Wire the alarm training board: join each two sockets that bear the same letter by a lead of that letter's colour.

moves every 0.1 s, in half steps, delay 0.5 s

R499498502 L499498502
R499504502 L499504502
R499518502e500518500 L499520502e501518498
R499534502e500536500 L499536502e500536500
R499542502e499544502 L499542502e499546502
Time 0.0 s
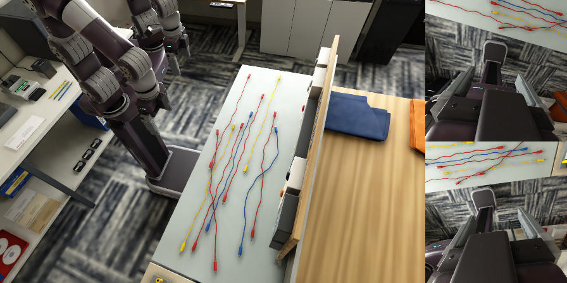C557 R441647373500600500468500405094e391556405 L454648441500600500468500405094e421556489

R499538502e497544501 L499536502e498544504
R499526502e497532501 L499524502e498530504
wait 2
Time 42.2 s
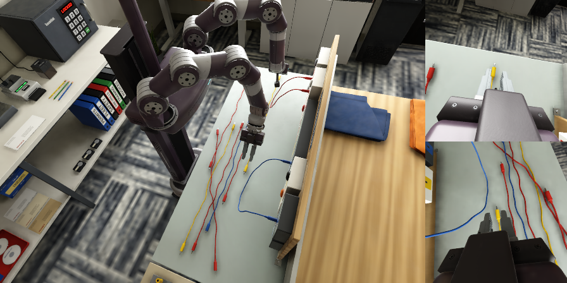C557 R514735379475576441408500539023e503627409 L570736515525577559592500461023e540624480

hold
hold
R497506496 L497504501
R497514496 L498514504
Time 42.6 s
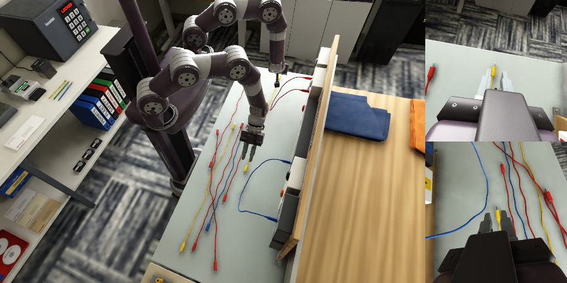C557 R513735378475576441408500539023e503627409 L570735514525577559592500461023e540624480

R497528496 L498528508
R495538496 L500538513
R495544493 L499544515
R495544493 L498542513500502500500
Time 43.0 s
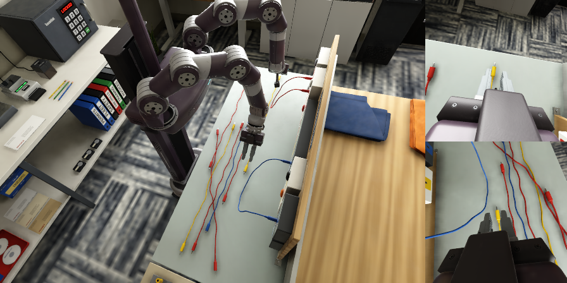C557 R513735378475576441408500539023e503627409 L570735514525577559592500461023e540624480

R495534493 L498532508
R495520496 L498520504
R496512498 L497512501
R496510498 L498508499
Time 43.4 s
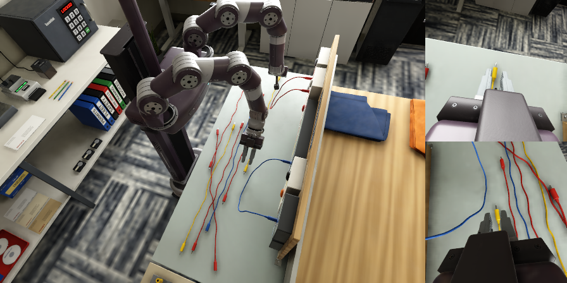C557 R513742377475576441408500539023e505632409 L570742517525577559592500461023e542630481

R498508499 L498506499
R498506499 L498504499
L496504498
R498500499
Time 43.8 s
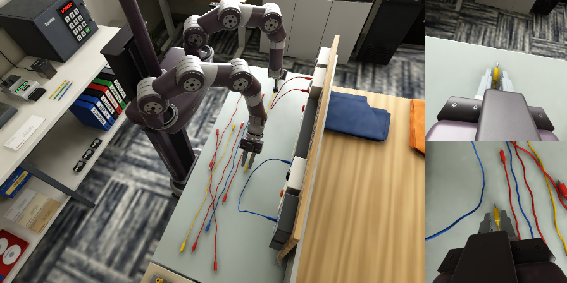C557 R513748376475576441408500539023e505639408 L570749519525577559592500461023e543637483

hold
hold
hold
R498502499
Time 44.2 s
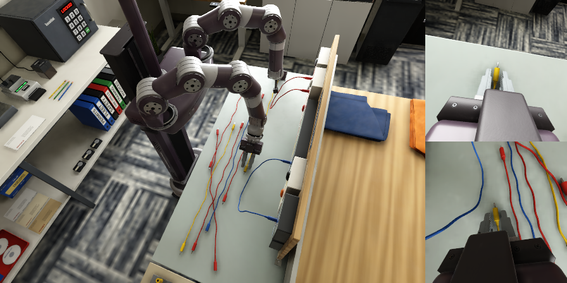C557 R513750376475576441408500539023e506641408 L571750519525576559592500461023e543639483

hold
R498504499
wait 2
R498500499
R498496499
R497496496
R495496493
R496502494
R499504497
R498504499
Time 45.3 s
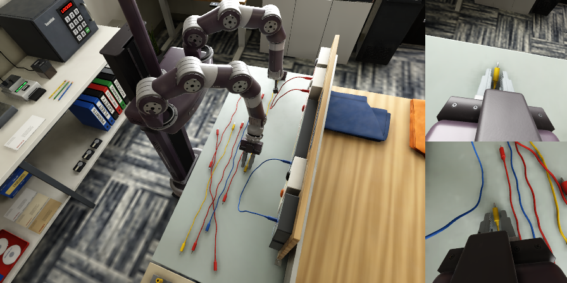C557 R513750376475576440408501539023e506642408 L571750519525576560592500460023e543639483

hold
hold
R498502499502498501477 L496504498498500499477
hold
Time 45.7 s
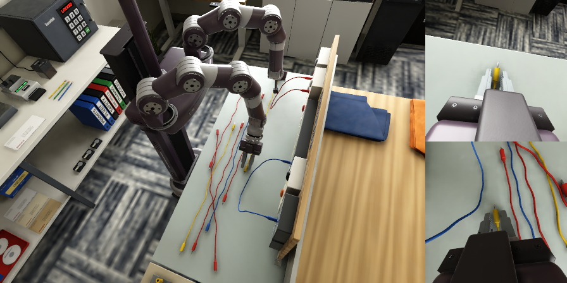C557 R512750375475576441408500539023e506641407 L571750519525576560592500460023e543639483

hold
hold
R497498501 L501500498
R497490501 L499492497
R501474503 L496474494
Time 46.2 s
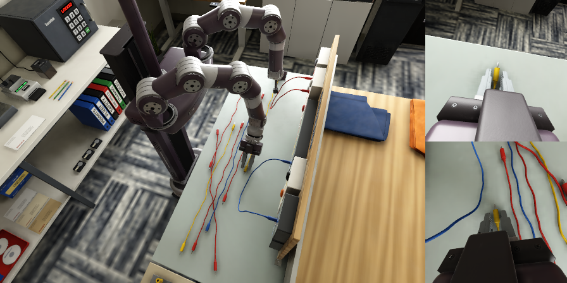C557 R512750375475576440408500539018e506642407 L570750519525576560592500461019e543639483

R503454504500498500500 L493452488500502500500
R510440498500492500500 L487442467500508500500
R520434485500482500500 L479446439500520500500
R529434472500474500500 L474456416502528501500
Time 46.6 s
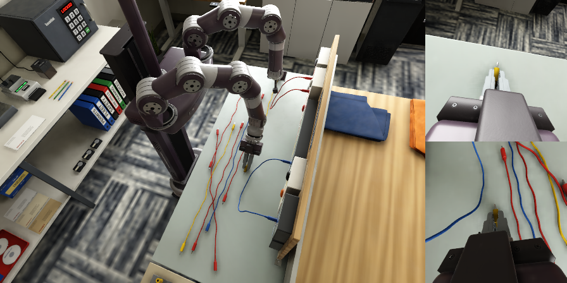C557 R512750375475577441408500538011e506641407 L570750518525576559592500461011e543639483

R534436463500470500500 L472464402502534501500
R534442463500466500500 L472468397500536500500
R529450463498466499500 L470470397499538502500
R524458465498466499500 L468472397499538502500
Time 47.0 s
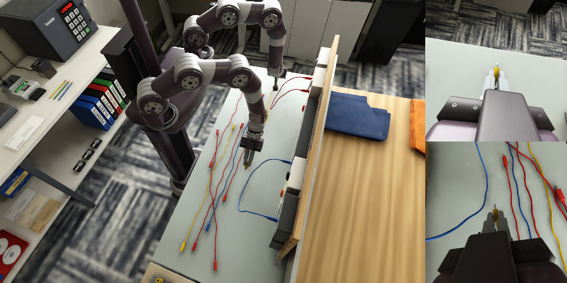C557 R514742376477577440407500536011e505633408 L570742515527577558591499458011e541630481

R517466466500466500500 L468472397498538499500
R511474468500464500500 L470470397498538499500
R507478468500464500500 L469470394500538500500
R503484470500464500500 L469470394500538500500
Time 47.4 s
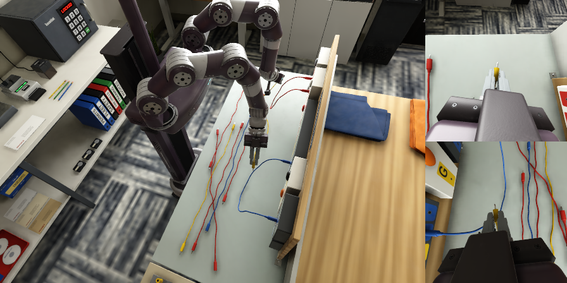C557 R521729369491577437401500515011e502620404 L564734496540576551579500438011e536622467

R501490471500466500500 L468472396500538500500
R497494474501466498500 L468472396499538502500
R494494475501464498500 L469470394499538502500
R492498476500464500500 L469470394500538500500
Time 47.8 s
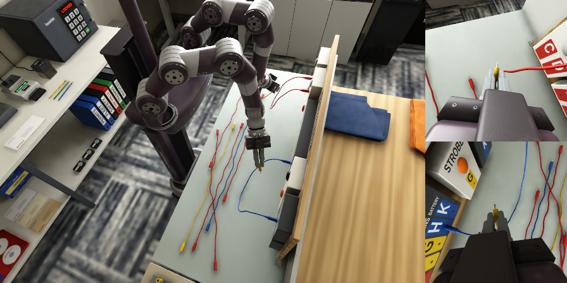C557 R525721362507577436401500489011e498613399 L558728475552576538559500419011e526616452

R492500476500464500500 L469470394498538499500
R492504476501466498500 L469472394497538501500
R491504478501466498500 L469474394499538502500
R491506478500464500500 L472482393500538500500
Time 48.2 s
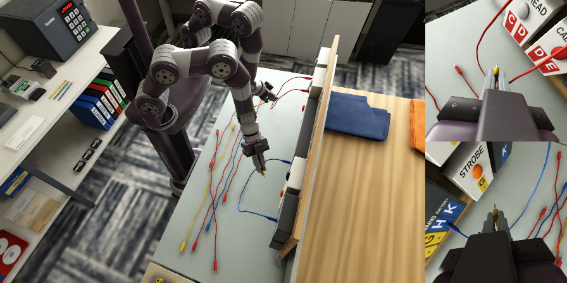C557 R525719355523577440407500464011e493609392 L552722452560576523535500406011e515610440

R493510479502464501500 L476492390500536500500
R493514479503464499500 L484506387498534499500
R495518478501464498500 L489520390497530501500
R499528479500466500500 L495528395499528502500
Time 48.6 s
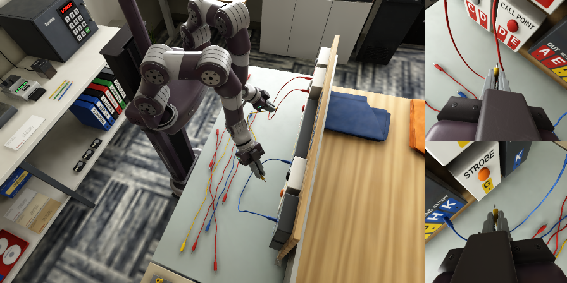C557 R523719350538576448419500441011e488608384 L546716430564577505508500400011e503604433

R504538478500466500500 L501532398499526502500
R513542477501470498500 L512532412498522499500
R527538477501478498500 L525524434498516499500
R531526482500488500500 L529516459
